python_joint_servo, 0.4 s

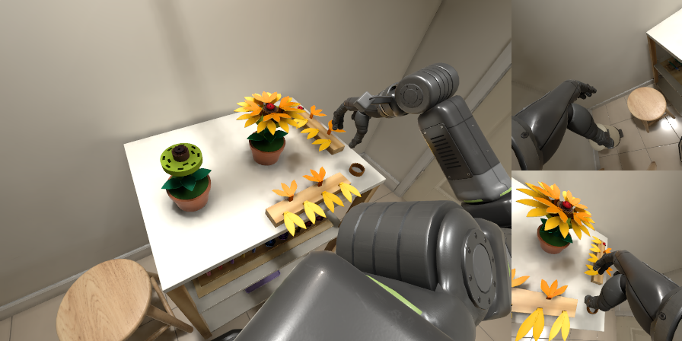R joints 135 135 -101 124 66 -83 15, 222 -582 974, 6 -1 -100, 87 -49 6, 55, tips 15 12 124, 24 82 125, 7 81 126, -10 41 66, -22 39 60. L joints 97 69 -65 125 81 -86 46, 413 259 1096, 0 -1 -100, -99 17 0, 96, tips 15 12 123, 21 -106 124, 4 -106 125, -13 -107 122, -28 -104 102. Torso joints 276. Base. Head -47 46. Camera 70 -59 1364, 44 -50 -74, -73 -69 4
right.servo_j([2.358, 2.359, -1.760, 2.168, 1.144, -1.453, 0.266])
right.gripper.move(0.055)
right.move_thumb(0.015, 0.012, 0.124)
right.move_index(0.024, 0.082, 0.125)
right.move_middle(0.007, 0.081, 0.126)
right.move_ring(-0.010, 0.041, 0.066)
right.move_little(-0.022, 0.039, 0.060)
left.servo_j([1.694, 1.212, -1.142, 2.184, 1.412, -1.505, 0.797])
left.gripper.move(0.096)
left.move_thumb(0.015, 0.012, 0.123)
left.move_index(0.021, -0.106, 0.124)
left.move_middle(0.004, -0.106, 0.125)
left.move_ring(-0.013, -0.107, 0.122)
left.move_little(-0.028, -0.104, 0.102)
torso.move(0.276)
base.move(0.000, 0.000, 0.000)
head.move(-0.815, 0.804)

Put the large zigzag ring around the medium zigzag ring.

right.servo_j([2.374, 2.500, -1.793, 1.910, 1.240, -1.263, -0.218])
right.move_thumb(0.015, 0.011, 0.124)
right.move_ring(-0.010, 0.041, 0.065)
right.move_little(-0.021, 0.039, 0.060)
left.servo_j([1.691, 1.212, -1.144, 2.184, 1.409, -1.503, 0.797])
torso.move(0.277)
head.move(-0.814, 0.804)
